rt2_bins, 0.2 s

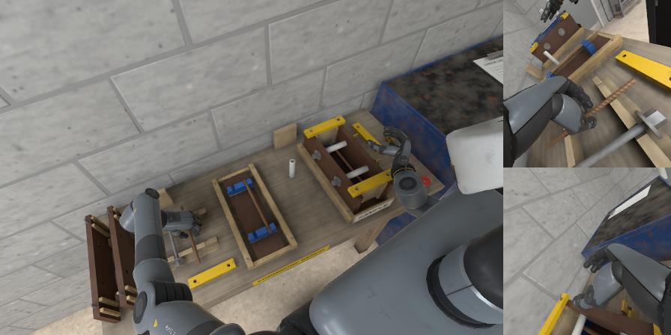R 423 -435 193, 98 3 -21, 3 -100 -1, 61, tips 17 8 124, 27 85 125, 6 86 124, -13 40 66. L 569 249 25, 0 0 -100, 21 98 0, 17, tips 17 -30 124, 25 -64 124, 6 -61 125, -14 -64 121. Base. Camera 99 185 931, 52 -23 -82, -53 -84 -10

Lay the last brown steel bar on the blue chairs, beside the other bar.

0 128 128 128 128 128 128 93 128 128 128 128 128 128 128 128 128 128 128 128 128 128 127 128 128 128 232 128 126 128 128 130 128 128 131 128 128 130 128 128 128 128
